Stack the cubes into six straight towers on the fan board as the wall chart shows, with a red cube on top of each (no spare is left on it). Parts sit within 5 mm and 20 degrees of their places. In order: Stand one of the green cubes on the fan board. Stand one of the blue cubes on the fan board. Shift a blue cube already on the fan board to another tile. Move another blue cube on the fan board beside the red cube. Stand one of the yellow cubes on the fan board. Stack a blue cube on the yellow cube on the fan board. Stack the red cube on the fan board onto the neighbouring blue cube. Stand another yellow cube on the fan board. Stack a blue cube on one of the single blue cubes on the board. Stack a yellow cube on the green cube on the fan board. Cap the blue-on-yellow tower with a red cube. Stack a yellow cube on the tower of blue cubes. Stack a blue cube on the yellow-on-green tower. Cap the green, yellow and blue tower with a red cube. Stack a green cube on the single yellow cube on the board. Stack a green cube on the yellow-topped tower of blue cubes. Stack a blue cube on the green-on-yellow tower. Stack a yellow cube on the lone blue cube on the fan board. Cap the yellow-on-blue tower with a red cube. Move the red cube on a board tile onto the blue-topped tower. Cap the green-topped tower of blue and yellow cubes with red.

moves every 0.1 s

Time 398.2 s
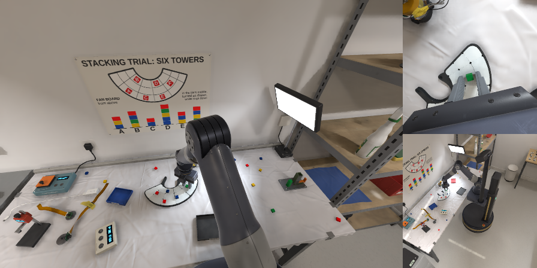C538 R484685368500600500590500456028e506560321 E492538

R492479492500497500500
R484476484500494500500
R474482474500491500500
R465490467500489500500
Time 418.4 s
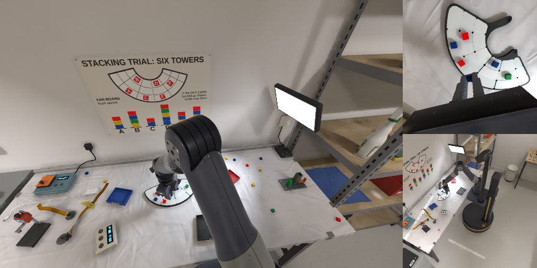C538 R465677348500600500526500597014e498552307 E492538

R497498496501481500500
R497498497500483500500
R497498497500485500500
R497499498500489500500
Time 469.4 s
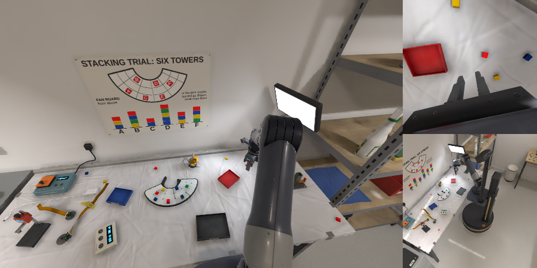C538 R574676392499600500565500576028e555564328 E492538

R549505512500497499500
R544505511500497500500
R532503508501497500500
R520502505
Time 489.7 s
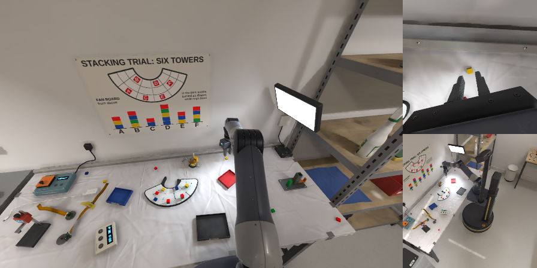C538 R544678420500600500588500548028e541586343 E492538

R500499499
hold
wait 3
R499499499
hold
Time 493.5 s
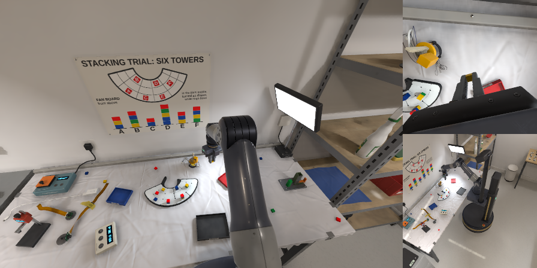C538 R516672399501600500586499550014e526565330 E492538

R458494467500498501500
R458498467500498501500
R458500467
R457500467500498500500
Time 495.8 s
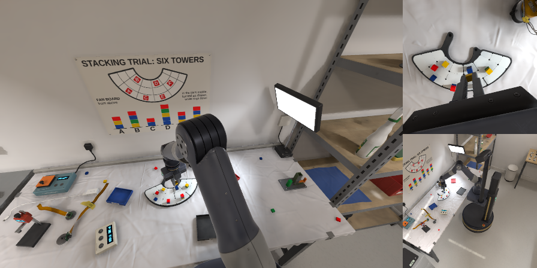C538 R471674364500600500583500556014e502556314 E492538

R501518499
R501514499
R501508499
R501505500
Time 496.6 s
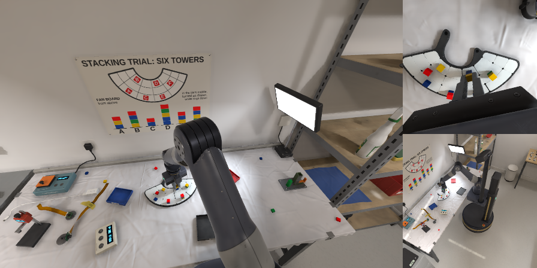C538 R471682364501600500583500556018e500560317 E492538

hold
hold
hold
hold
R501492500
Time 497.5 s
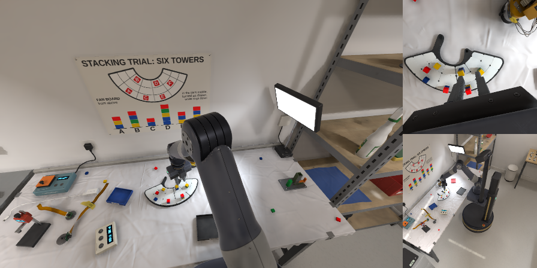C538 R478673368499600501585500553028e505555315 E492538

R548492520502506501500
R550497522502507501500
R551497522502507501500
R551498522503507501500
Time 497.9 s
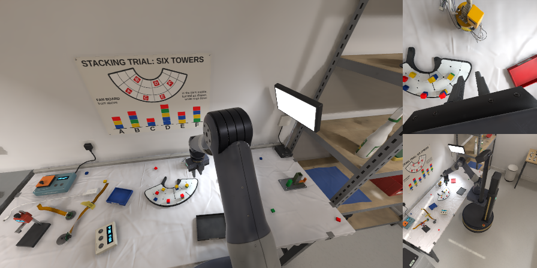C538 R500672377497600504590501544028e517553318 E492538

R551499521503507500500
R551499522502507500500
R550499522502507501500
R551500521502507501500
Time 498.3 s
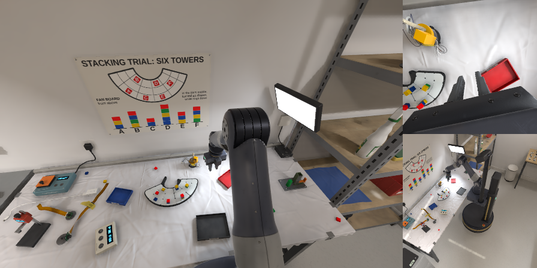C538 R522672387496600507594501534028e529554321 E492538

R551500521503507500500
R551501521503507500500
R550501521503507500500
R551501522503507500500
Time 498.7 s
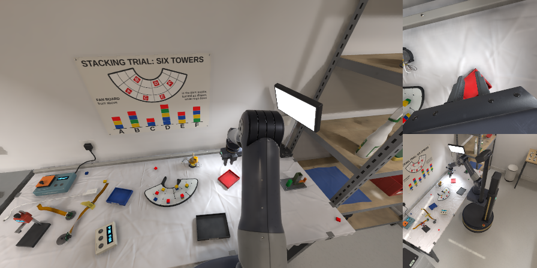C538 R544672396497599512597500524028e540558325 E492538

R551502522502507500500
R551503521502507500500
R550503521503507500500
R550503521503507500500
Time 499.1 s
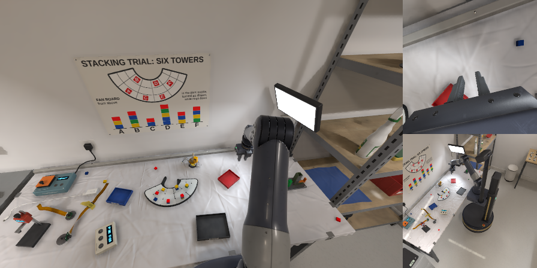C538 R566674406498599515599500514028e551565330 E492538

R551504521503507500500
R551505521503507500500
R550505521503507500500
R547505520503506500500
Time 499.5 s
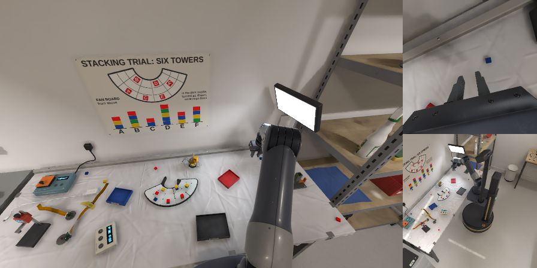C538 R588676416499598519600501503028e562577334 E492538

R542505518502506500500
R531503512502504499500
R519502507502503499500
R509500503
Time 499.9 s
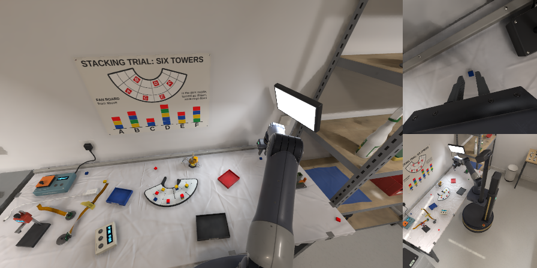C538 R600678421500598521600500497028e569587337 E492538

hold
hold
hold
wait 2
R498498499
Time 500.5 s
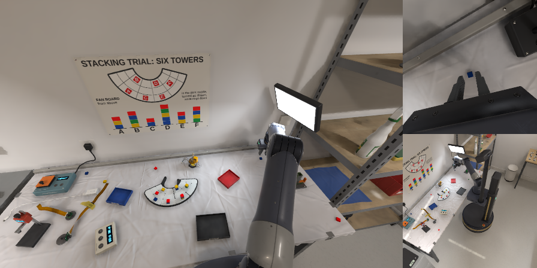C538 R600678421501598521600500497028e569588337 E492538

hold
hold
hold
R499506499
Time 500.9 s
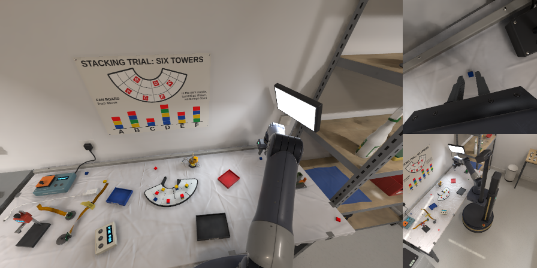C538 R600678421501598521600500497028e569588337 E492538

R499513498
R499517498500499500500
R500517498
R500514499
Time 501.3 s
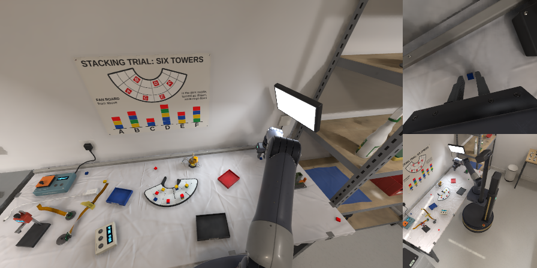C538 R600686420500598521600500498028e570591338 E492538

R500509499
R500505499
R500503499
hold
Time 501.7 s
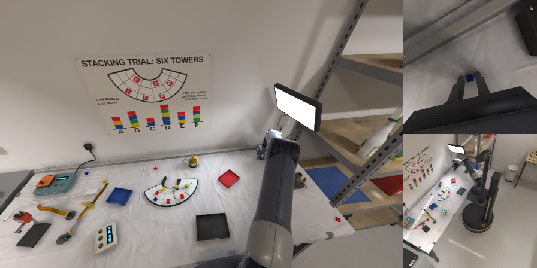C538 R600688421500598521600500498028e570593339 E492538

hold
R500498499500500500472
hold
hold
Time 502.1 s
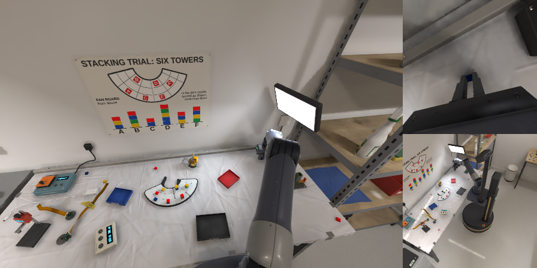C538 R600688420500598521600500498015e570593339 E492538

hold
hold
hold
R499493499
R496486498
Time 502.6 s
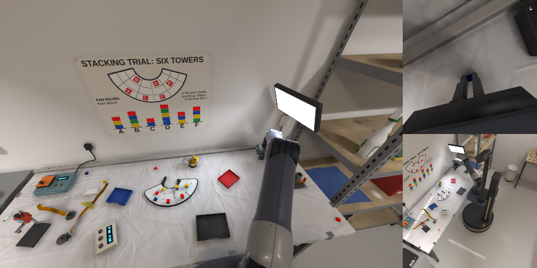C538 R600687420500598521600500498014e570592338 E492538

R484481493500502500500
R470481486500503500500
R460483481500504500500
R454487478500505500500
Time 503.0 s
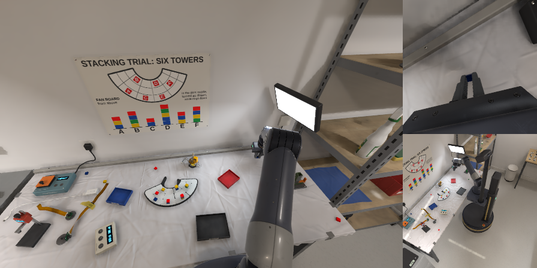C538 R588680415501598521600500494014e563578335 E492538

R452490478499505500500
R450491478499505501500
R451492478500505501500
R453492477500505500500
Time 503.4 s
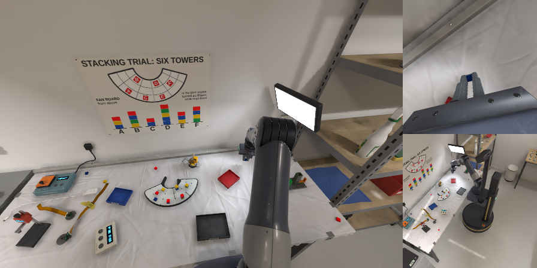C538 R567676406503598521599500486014e552565330 E492538

R452492477500506500500
R452493478499505500500
R451494477499505501500
R451495477500505501500
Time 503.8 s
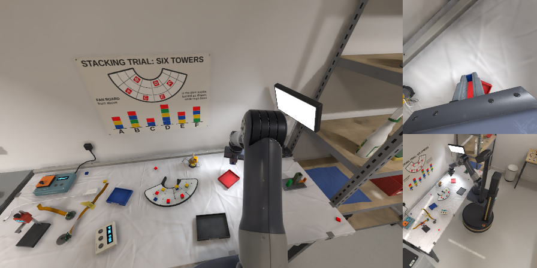C538 R546673396505598520598500478014e540557324 E492538

R452495478500505500500
R451496478500505500500
R451496477500505501500
R451497477499505501500
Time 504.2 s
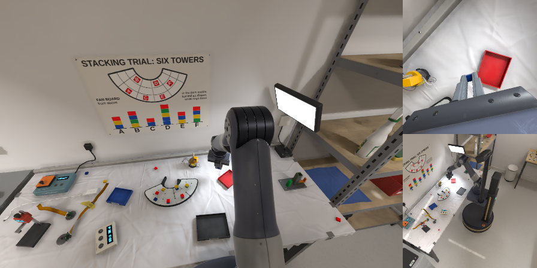C538 R525672387506598520596500471014e528552319 E492538

R452497478499505501500
R451498477500505501500
R451498477500505500500
R451499477500506500500
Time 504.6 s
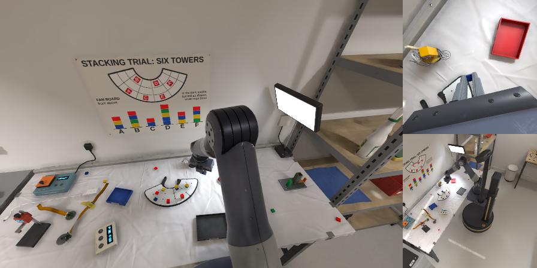C538 R503671378508598520593500463014e517550314 E492538

R455500479500505501500
R460500480500504501500
R471500485499503501500
R482500491499502500500
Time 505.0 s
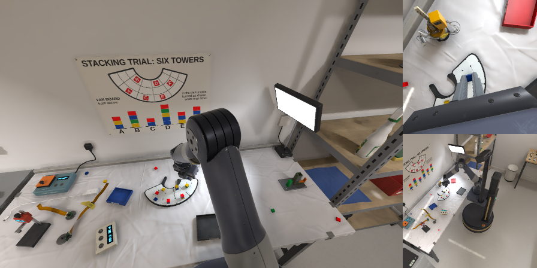C538 R486671370509598519590500457014e508550310 E492538

R492500496
hold
R502499500500500501500
hold
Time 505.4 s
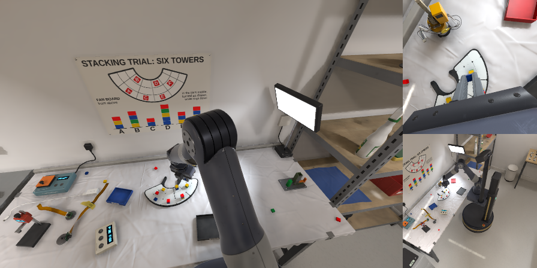C538 R484671369509598518590500456014e507550310 E492538

hold
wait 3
R502500499
hold
hold
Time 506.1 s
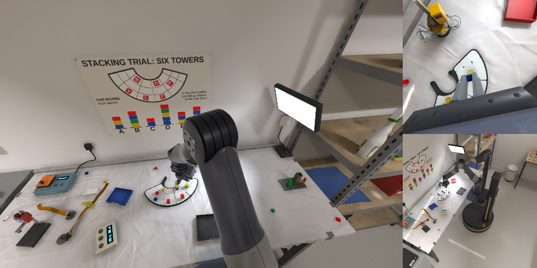C538 R484671369509598518590500456014e507550310 E492538

hold
R500506500
R500513499
R500517499
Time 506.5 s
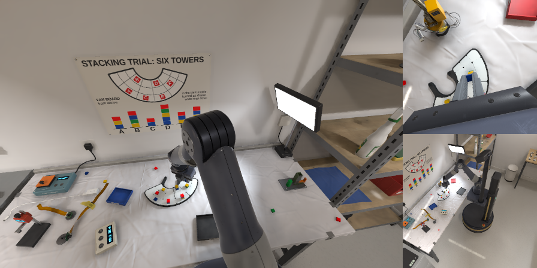C538 R484675369509598518590500456014e506552311 E492538

R501518499
R501514500
R501509499
R500505499
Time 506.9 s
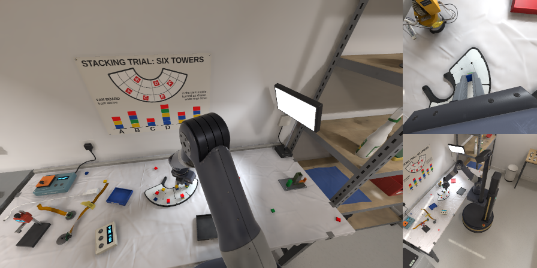C538 R484681369509598518590500456014e504555314 E492538

R501503499
hold
R501500499500500500514
hold
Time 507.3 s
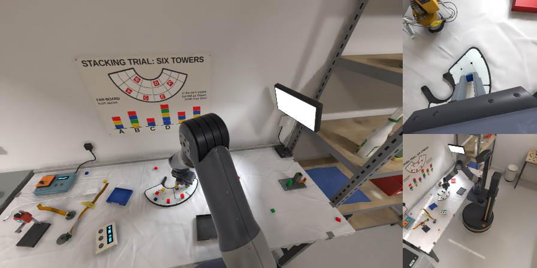C538 R484681368509598518590500457022e504556315 E492538

hold
hold
R501499500
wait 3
R501492499
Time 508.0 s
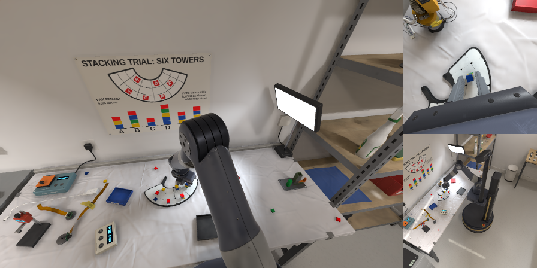C538 R484681369509598518590500456028e504556315 E492538

R503485500
R514479501501500500500
R527478504
R541484506501501499500
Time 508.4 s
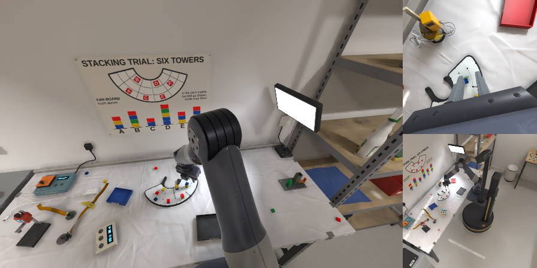C538 R492673370509598519590500456028e509551311 E492538

R550493506501501499500
R555497505501501499500
R555497504502501499500
R555498503502501499500
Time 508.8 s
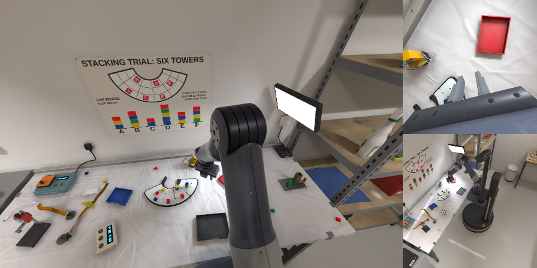C538 R515672372510597521589500455028e521547311 E492538

R555498502
R556498500501501499500
R555498499502501499500
R556499497502501499500
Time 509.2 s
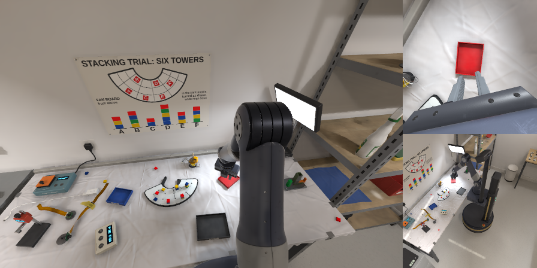C538 R539671372511597523589501454028e533545311 E492538

R555499495502501498500
R554499494
R554500493501501499500
R554500491501502499500
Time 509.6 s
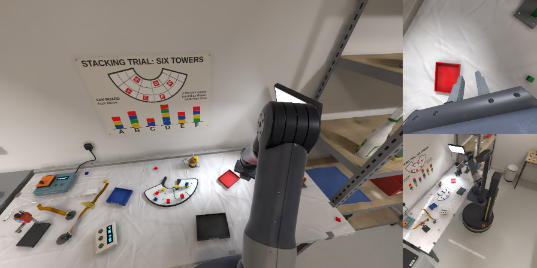C538 R563671369512596524588501453028e545545309 E492538

R555500489502502498500
R553501488
R554501486501501499500
R553501485501501499500
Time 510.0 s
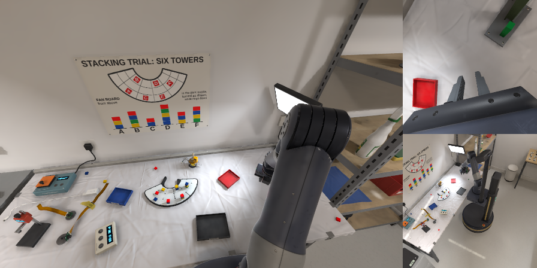C538 R586672364514595526587501451028e557545307 E492538

R552501483502501498500
R552502481
R551502480501501499500
R551503479501502499500
